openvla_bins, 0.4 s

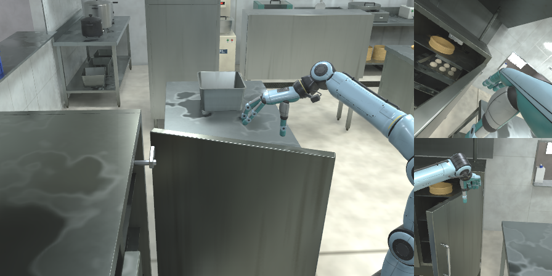R 197 -41 1425, -30 85 44, -95 -31 -5, 114, tips 18 -13 147, 25 122 149, 4 125 149, -15 125 145, -34 123 122. Camera 965, 1 -90 -45

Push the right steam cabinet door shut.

122 179 132 128 128 128 255 128 128 128 128 128 128 128 128 128 128 128 128 128 128 128
